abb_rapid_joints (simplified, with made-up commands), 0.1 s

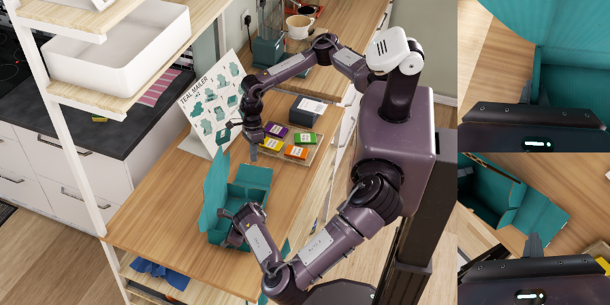R joints 84 52 -103 89 -66 16 94, 479 -222 113, -11 33 -94, 54 -77 -33, 0. L joints 46 39 -80 99 -42 -55 117, 502 111 25, 50 0 -87, -2 -100 -1, 9. Torso joints 876. Base. Camera 176 1000 1374, 22 -68 -70, -96 -27 -5
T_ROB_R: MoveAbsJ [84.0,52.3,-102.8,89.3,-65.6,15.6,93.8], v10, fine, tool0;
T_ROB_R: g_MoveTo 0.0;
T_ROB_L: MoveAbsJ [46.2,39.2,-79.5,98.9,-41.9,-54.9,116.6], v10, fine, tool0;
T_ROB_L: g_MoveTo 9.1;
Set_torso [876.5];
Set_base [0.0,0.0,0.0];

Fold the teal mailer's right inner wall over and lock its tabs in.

T_ROB_R: MoveAbsJ [81.4,55.2,-101.1,87.7,-63.6,17.5,98.1], v150, fine, tool0;
T_ROB_L: MoveAbsJ [46.3,39.2,-81.9,98.6,-37.2,-55.5,114.7], v100, fine, tool0;
T_ROB_L: g_MoveTo 0.1;
